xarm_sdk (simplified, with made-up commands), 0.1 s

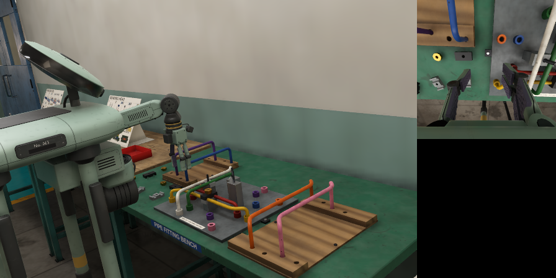R 565 135 123, 0 0 -100, 3 -100 0, 64. Base. Camera -290 -1213 652, 58 77 -27, 77 -62 -13
arm.set_servo_cartesian([565.3, 134.9, 122.9, 179.9, 0.2, 1.5])
arm.set_gripper_position(454)
base.move(0.0, 0.0, 0.0)

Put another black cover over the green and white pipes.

arm.set_servo_cartesian([572.7, 182.9, 97.2, 180.2, 0.0, 1.4])
